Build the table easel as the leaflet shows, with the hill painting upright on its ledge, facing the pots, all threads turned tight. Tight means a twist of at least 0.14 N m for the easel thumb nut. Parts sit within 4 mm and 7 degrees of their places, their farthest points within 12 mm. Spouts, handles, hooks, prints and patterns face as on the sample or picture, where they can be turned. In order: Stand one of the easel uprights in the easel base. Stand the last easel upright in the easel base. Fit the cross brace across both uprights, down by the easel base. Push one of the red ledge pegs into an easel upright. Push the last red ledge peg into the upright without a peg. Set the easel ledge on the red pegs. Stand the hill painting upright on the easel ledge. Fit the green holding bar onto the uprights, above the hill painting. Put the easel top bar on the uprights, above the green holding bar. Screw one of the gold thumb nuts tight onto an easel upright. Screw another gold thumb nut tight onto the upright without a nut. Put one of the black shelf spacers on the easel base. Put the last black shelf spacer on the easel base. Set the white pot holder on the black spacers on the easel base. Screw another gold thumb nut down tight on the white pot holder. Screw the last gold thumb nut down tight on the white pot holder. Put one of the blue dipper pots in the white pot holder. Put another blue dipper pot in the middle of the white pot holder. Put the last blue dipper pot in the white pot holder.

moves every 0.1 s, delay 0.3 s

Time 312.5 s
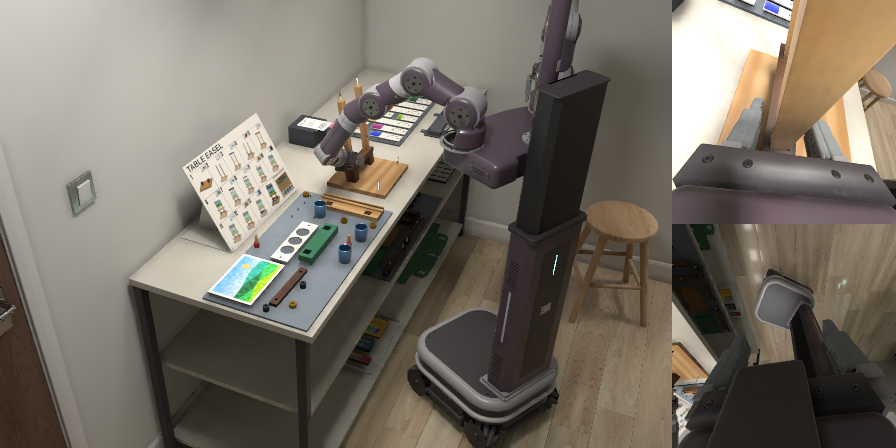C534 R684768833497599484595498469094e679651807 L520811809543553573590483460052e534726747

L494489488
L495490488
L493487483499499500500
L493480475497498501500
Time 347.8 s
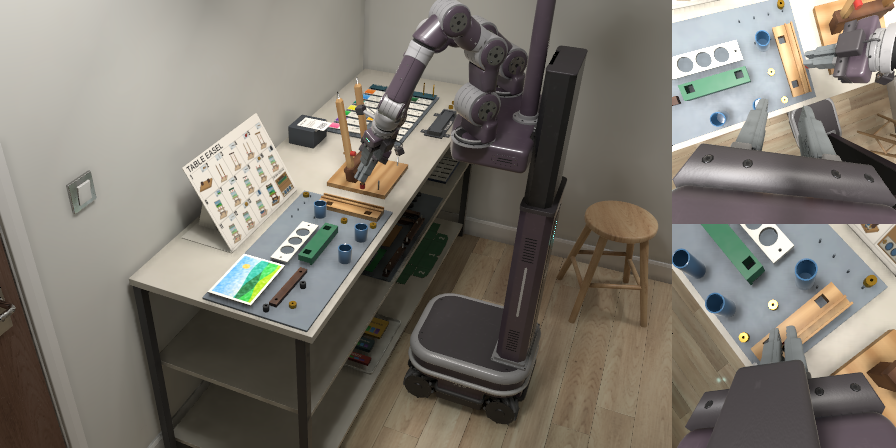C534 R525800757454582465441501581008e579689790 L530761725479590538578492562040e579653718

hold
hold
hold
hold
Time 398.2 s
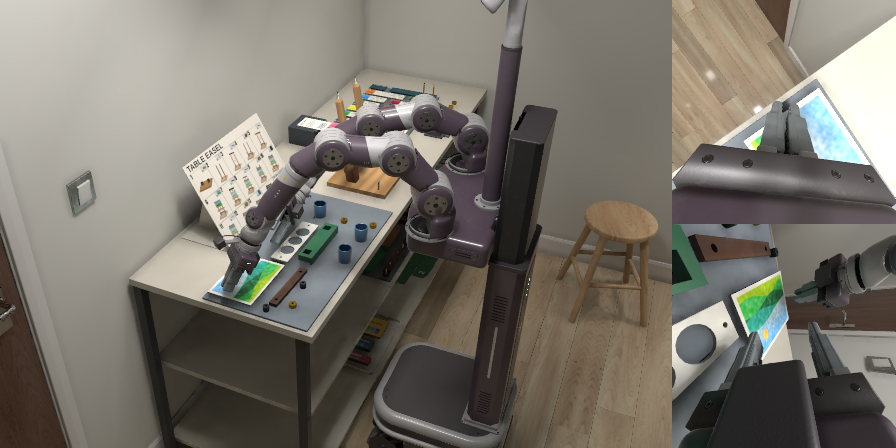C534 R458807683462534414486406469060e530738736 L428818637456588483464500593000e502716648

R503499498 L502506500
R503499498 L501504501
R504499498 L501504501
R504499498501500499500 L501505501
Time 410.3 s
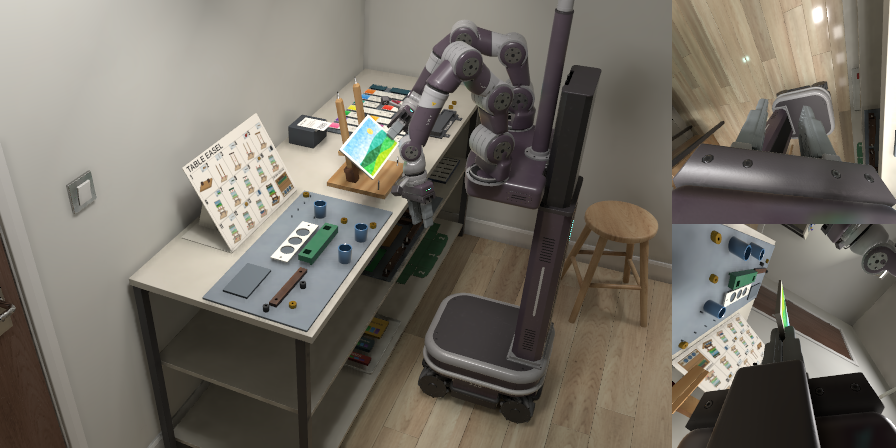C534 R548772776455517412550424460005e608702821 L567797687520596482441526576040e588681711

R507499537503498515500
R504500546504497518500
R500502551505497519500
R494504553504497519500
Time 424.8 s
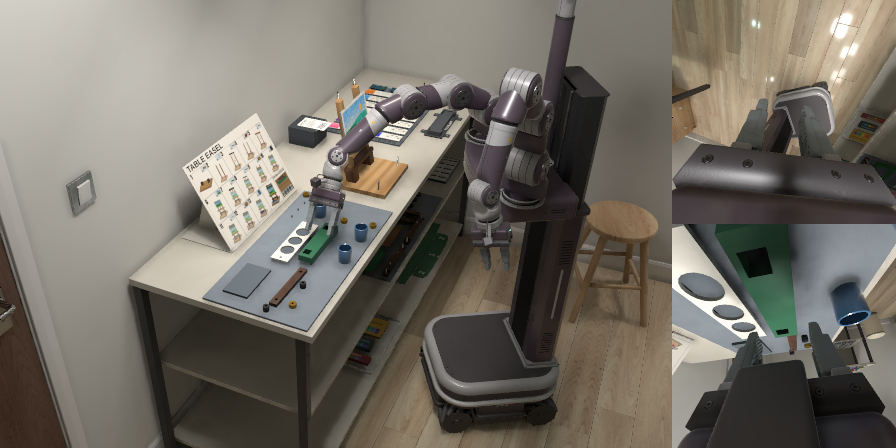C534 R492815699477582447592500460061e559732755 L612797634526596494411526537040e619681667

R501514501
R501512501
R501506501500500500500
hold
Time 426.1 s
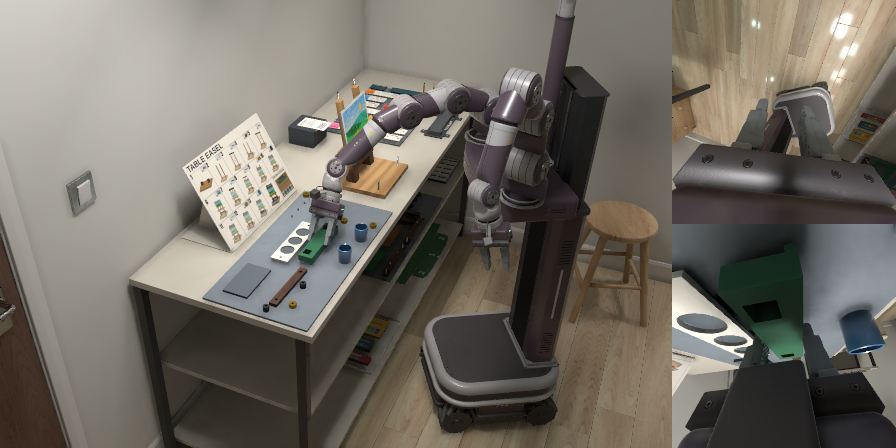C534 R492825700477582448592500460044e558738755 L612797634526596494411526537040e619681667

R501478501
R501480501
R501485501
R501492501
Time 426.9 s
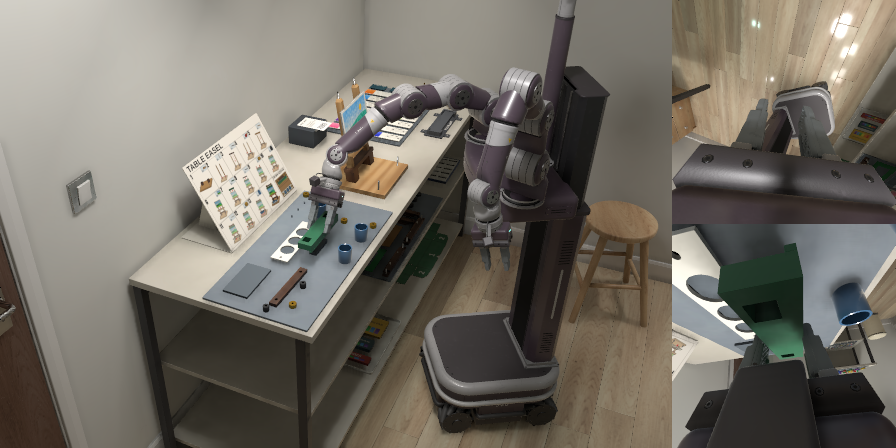C534 R492813700477582448592500460044e559730756 L612797634526596494411526537040e619681667

hold
hold
R501499502
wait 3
R505492511499500500500
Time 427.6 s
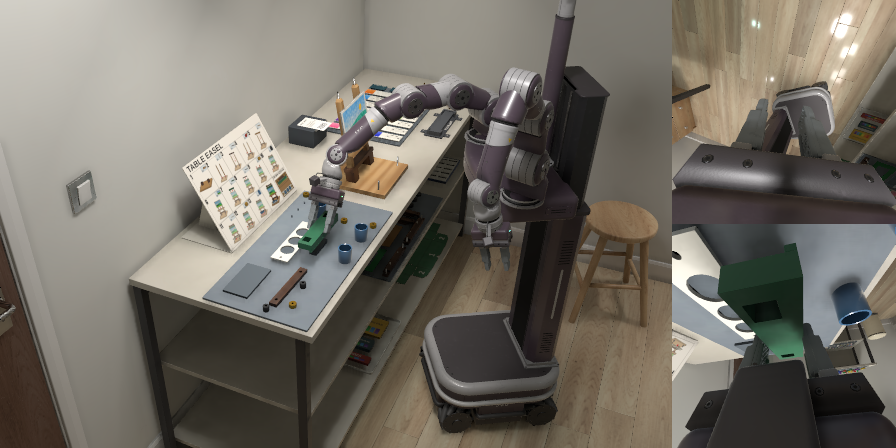C534 R492813700477582448592500460044e559730756 L612797634526596494411526537040e619681667

R509485522
R513478533499500499500
R516475541
R517472545500500498500
R518472546500499497500
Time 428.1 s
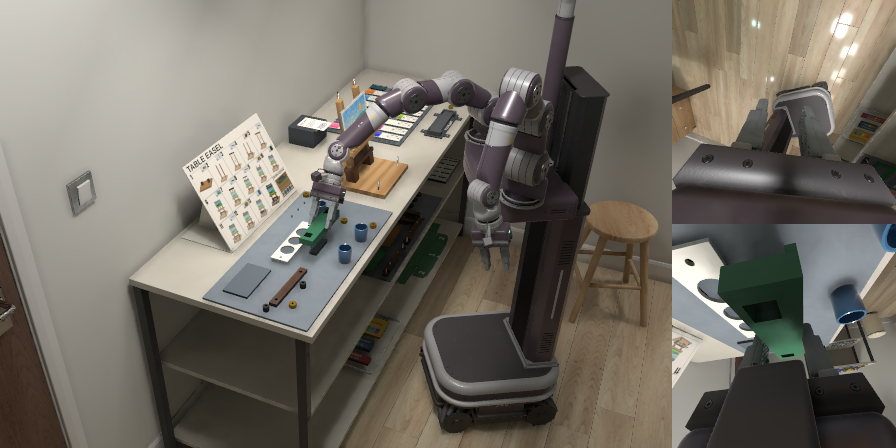C534 R494810706477582447591499460044e561722761 L612797634526596494411526537040e619681667

R518472546
R517472545499500498500
R518471546499500498500
R518472546500499498500
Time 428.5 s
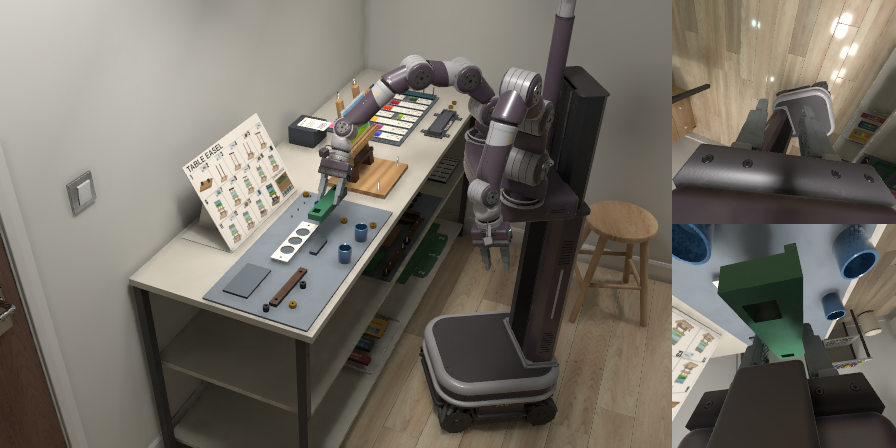C534 R501798724479582446591497460044e567707772 L612797634526596494411526537040e619681666

R518472546500499498500
R518471545500500497500
R518471545500500497500
R518472545
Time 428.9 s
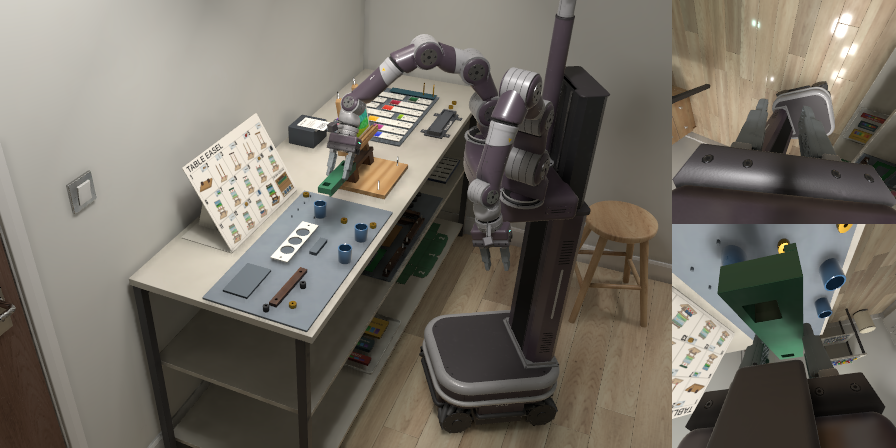C534 R508786743481581445591494460044e575696783 L612797634526596494411526537040e618681666

R518473546499499498500
R518472545499499498500
R517471546500500498500
R518472545500500498500
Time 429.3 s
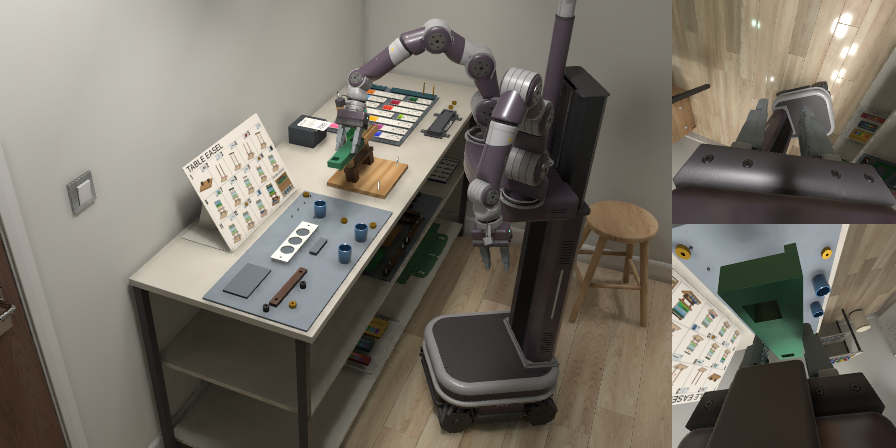C534 R515774762483581445591492460044e583689792 L612797634526596494411526537040e618681666

R518472545499500498500
R518472545499499498500
R518471545500499498500
R518471545500500497500
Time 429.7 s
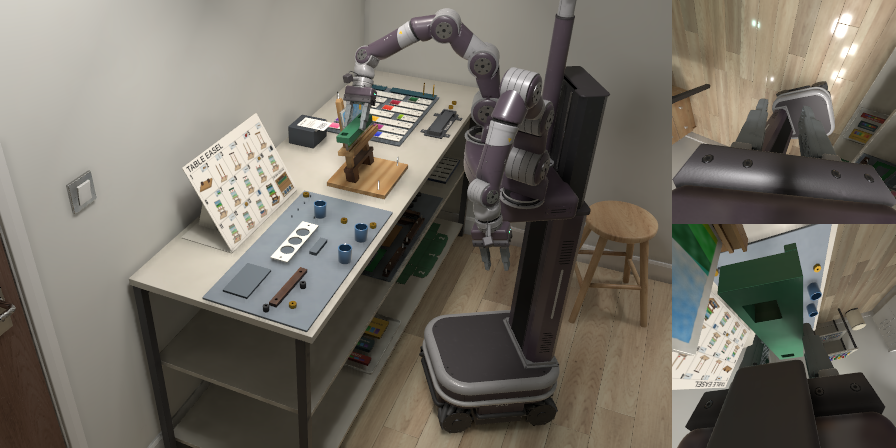C534 R521763781485581443591489460044e591684799 L612797634526596494411526537040e618681666

R518472545
R518472545499500498500
R518473543499499498500
R516475540
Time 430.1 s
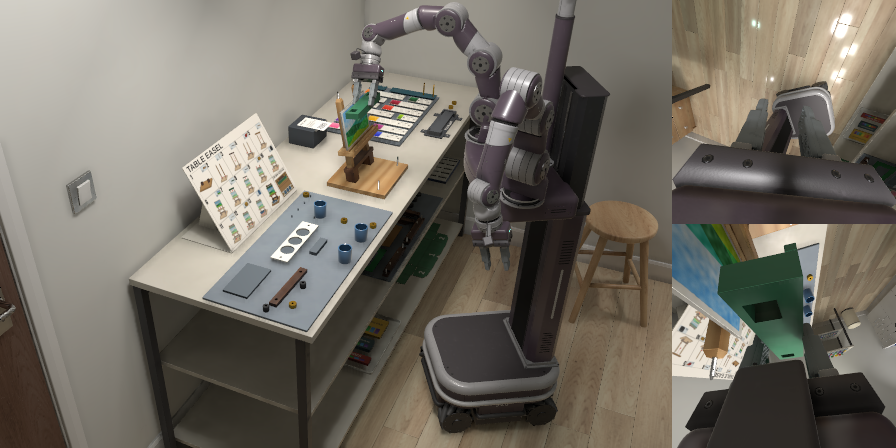C534 R528751800487581442591486460044e595682805 L612797634526596494411526537040e618681666

R513480532500500498500
R510486522
R505492511
hold
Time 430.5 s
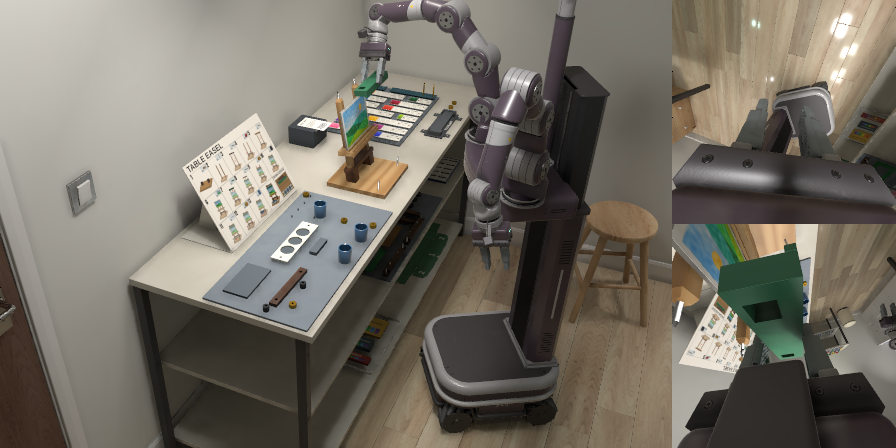C534 R535740818489580441590484461044e595683812 L612797635526596494411526537040e618681666

hold
hold
R502499500
R500499500
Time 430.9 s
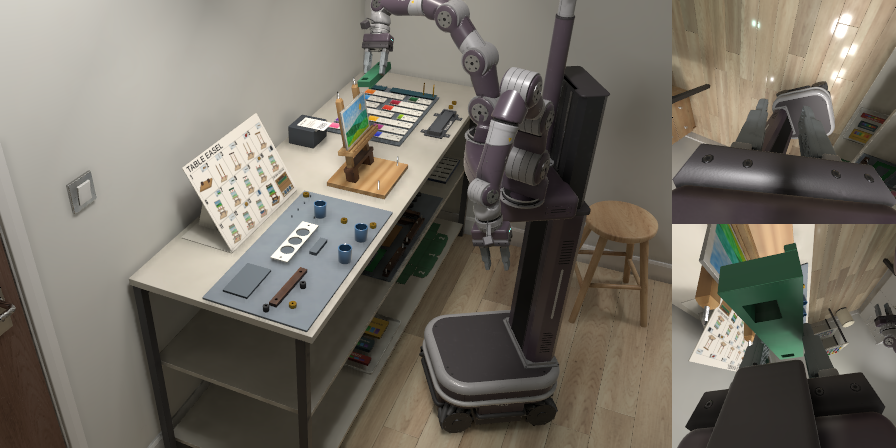C534 R536737822490580441590483460044e595683813 L612797635526596494411526537040e618681666

R490500499
R480502498
R473503498
R470503499
R469503498499500501500
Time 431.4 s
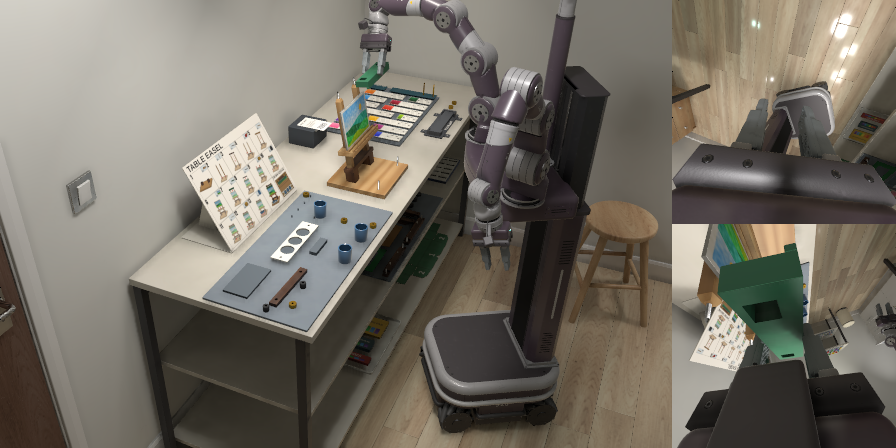C534 R532738822490581442590482461044e592685815 L612797635526596494411526537040e618681666

R470503498
R474505498
R480507498
R490510498
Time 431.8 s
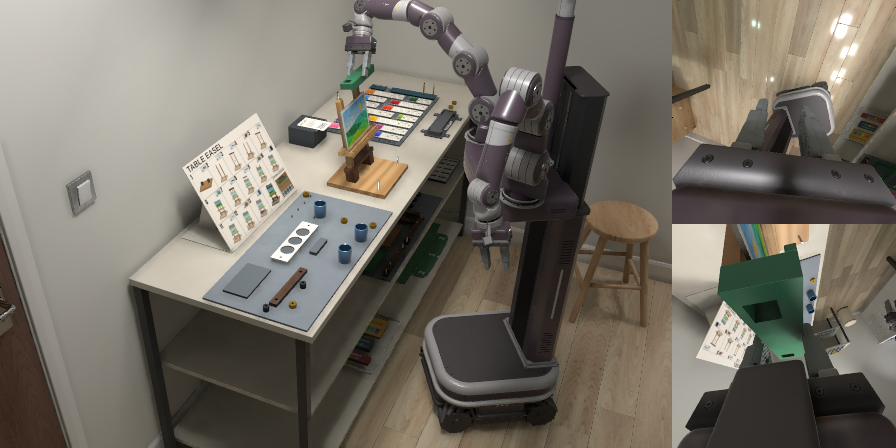C534 R518740821491580441590482461044e581693818 L612797635526596494411526537040e618681666

R500512499
R505509502
R505504505
R504503505
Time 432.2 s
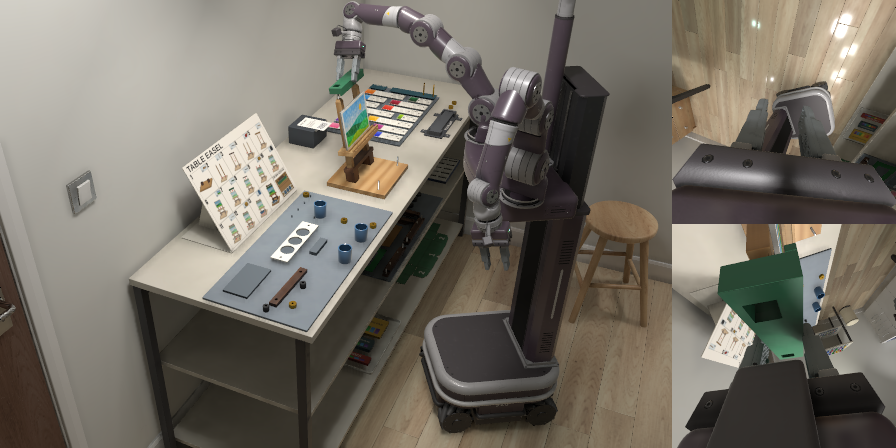C534 R513744820490580441590482461044e577697819 L612797635526596494411526537040e618681666

R503503503
R502503499
R501503496
R501505496
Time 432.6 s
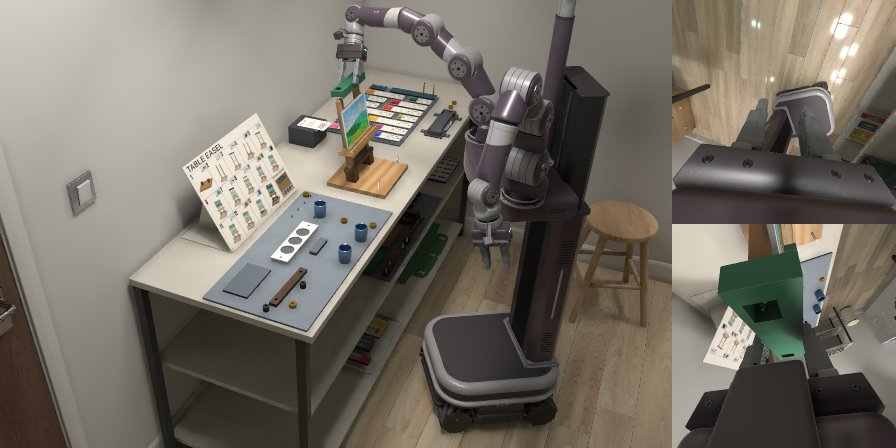C534 R514747822490580441590482461044e578697820 L612797635526596494411526537040e618681666

R501507497
R502508498
R503508499
R503504499
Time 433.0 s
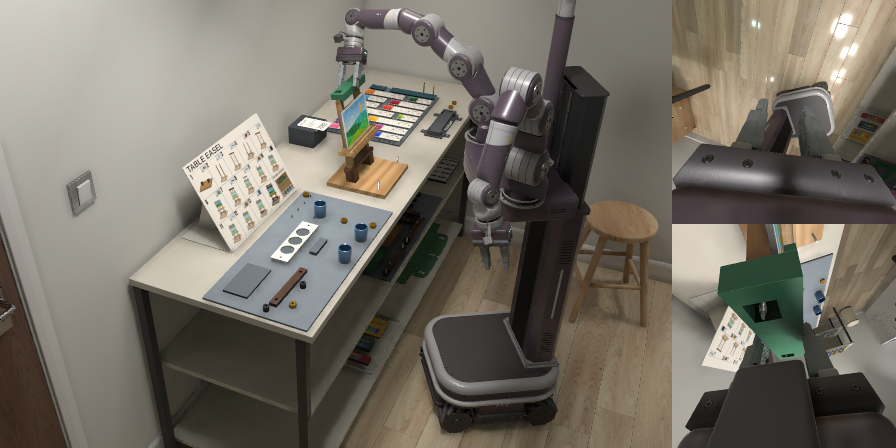C534 R514750821490580441590483461044e578697819 L612797635526596494411526537040e618681666

R502501500
hold
hold
hold
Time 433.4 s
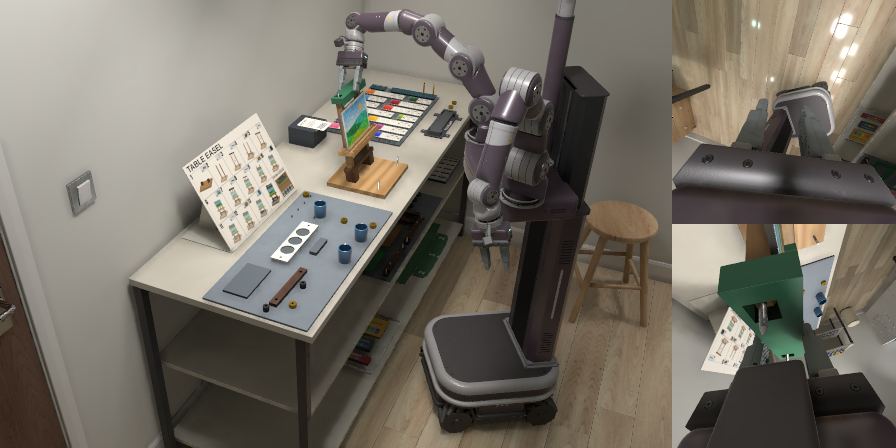C534 R515752820490580441590483461044e578697819 L612797635526596494411526537040e618681666

hold
R501498499
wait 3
R502503499
R503508499
R503510499
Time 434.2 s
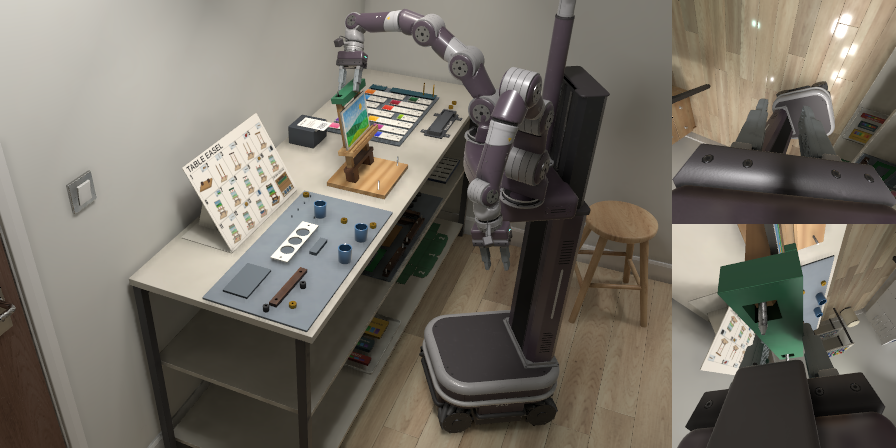C534 R515752820490580441590483461044e578697818 L612797635526596494411526537040e618681666

R503510499
R503508499
R503507499
R502504499
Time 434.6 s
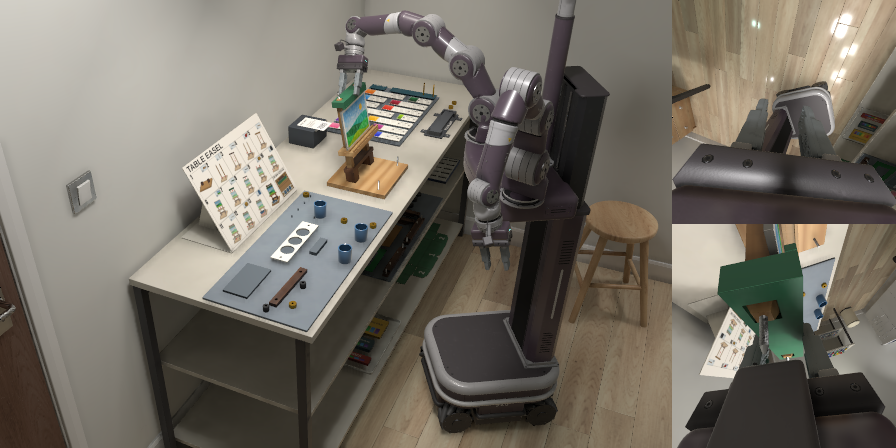C534 R515756820490580441590483461044e579697818 L612797635526596494411526537040e618681666

R502501500
hold
hold
R501499500
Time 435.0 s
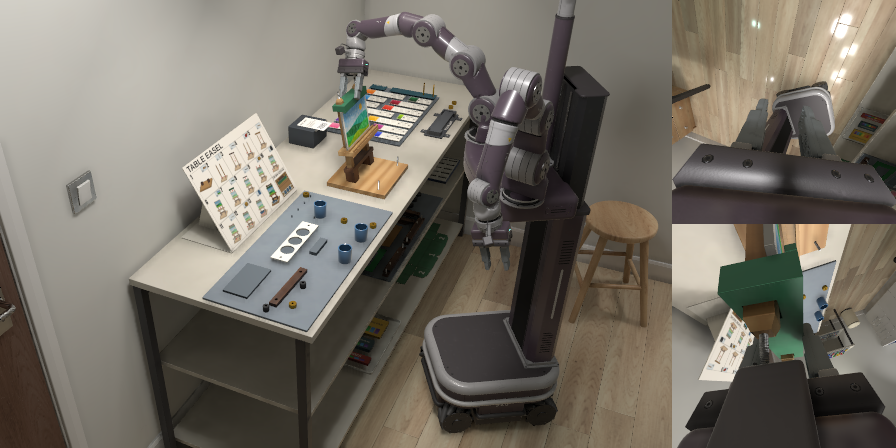C534 R516759820490580441590483461044e579697818 L612797635526596494411526537040e618681666

hold
hold
hold
R501499500500500500517
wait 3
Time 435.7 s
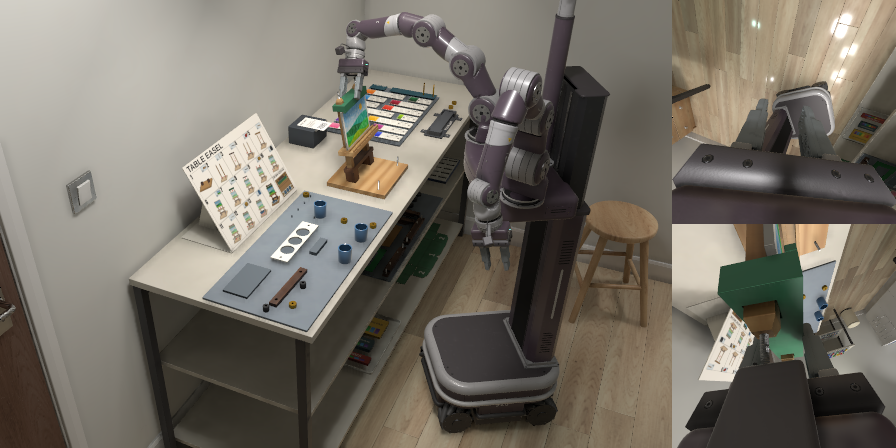C534 R516759820490580441590482461059e578697818 L612797635526596494411526537040e618681666

R502498500
R502493503
R502487506
R502481509
R503477509
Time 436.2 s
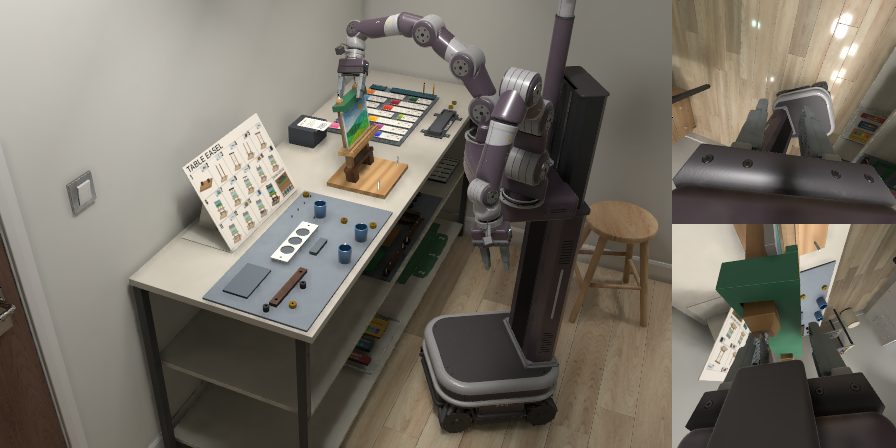C534 R516757820490580441590482461061e579697819 L612797635526596494411526537040e618681666

R503474507
R502471504
R502474501
R502480499
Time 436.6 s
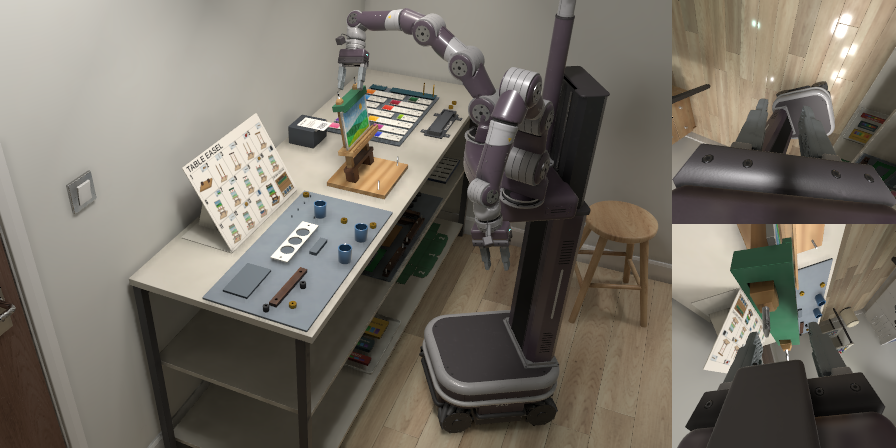C534 R516748824490580441590482461061e579697820 L612797635526596494411526537040e618681666

R501489499
R501496499
R501498500500500501500
hold
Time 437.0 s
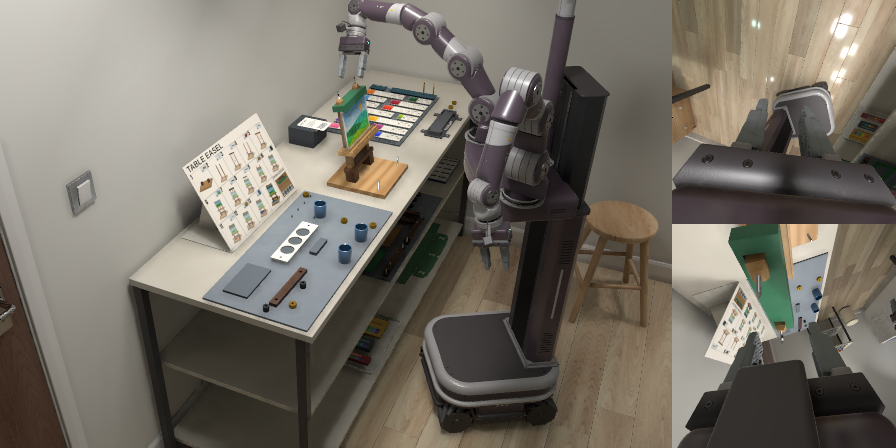C534 R516740824490580441590482461061e579696820 L612797635526596494411526537040e618681666

hold
B500500506
B500500519
B500499534
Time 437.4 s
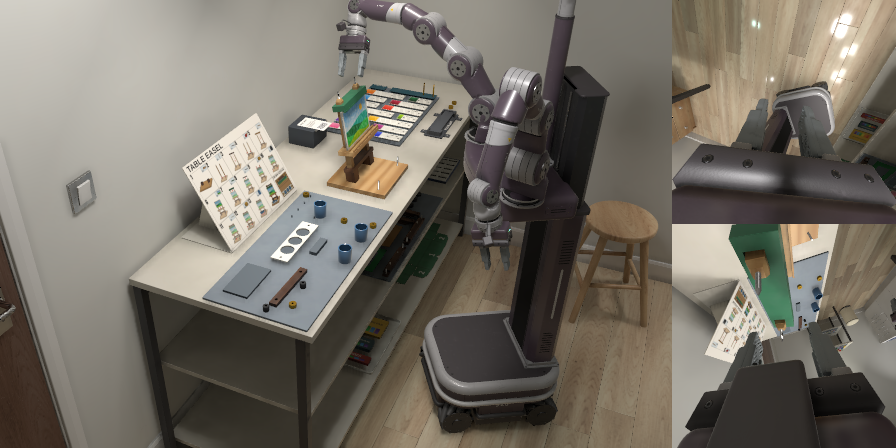C534 R516740824489580441590483461061e579696820 L612797635526596494411526537040e618681666

B500499548
B501499559
B501499567
B501498571
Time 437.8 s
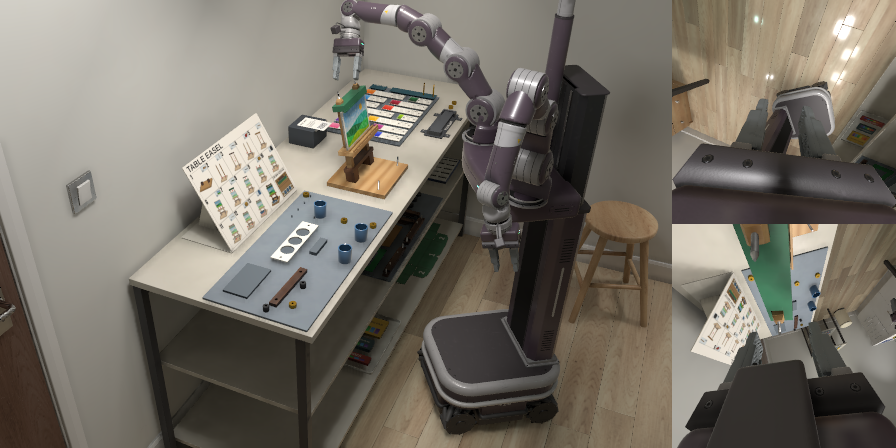C534 R509740812495580440594483469061e572696814 L622796632526596496408526528040e626681664

B500498572
B500499568
B500499561
B501499551
